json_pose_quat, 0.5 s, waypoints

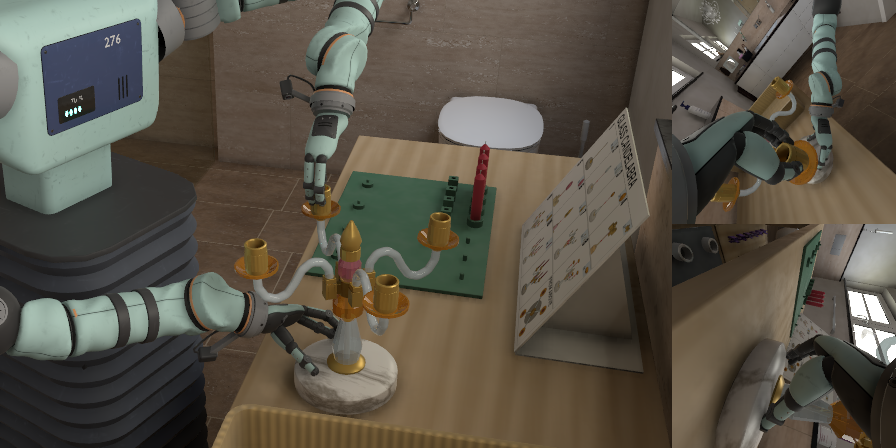R 469 36 37, 80 14 -59, -12 99 8, 78, tips 3 -5 104, 14 87 104, 3 84 106. L 401 118 245, 4 -1 -100, -42 91 -3, 22, tips 14 -22 104, 20 -55 105, 5 -57 105. Base. Camera 1036 -834 818, -47 74 -48, 84 55 2
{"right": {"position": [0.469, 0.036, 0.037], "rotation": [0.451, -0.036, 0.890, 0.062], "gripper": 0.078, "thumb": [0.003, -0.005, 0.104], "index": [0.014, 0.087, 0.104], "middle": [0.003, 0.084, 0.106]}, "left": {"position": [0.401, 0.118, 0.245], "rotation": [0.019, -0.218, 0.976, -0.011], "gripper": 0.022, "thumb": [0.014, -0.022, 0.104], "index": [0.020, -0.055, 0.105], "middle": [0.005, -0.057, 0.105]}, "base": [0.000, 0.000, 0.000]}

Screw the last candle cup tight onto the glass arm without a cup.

{"right": {"position": [0.470, 0.034, 0.030], "rotation": [0.447, -0.035, 0.892, 0.057], "gripper": 0.075, "thumb": [0.013, -0.003, 0.105], "index": [0.018, 0.083, 0.106]}, "left": {"position": [0.401, 0.118, 0.244], "rotation": [0.017, -0.028, 0.999, -0.009], "gripper": 0.004, "thumb": [0.015, -0.047, 0.095], "index": [0.018, -0.042, 0.101], "middle": [0.004, -0.045, 0.101]}}
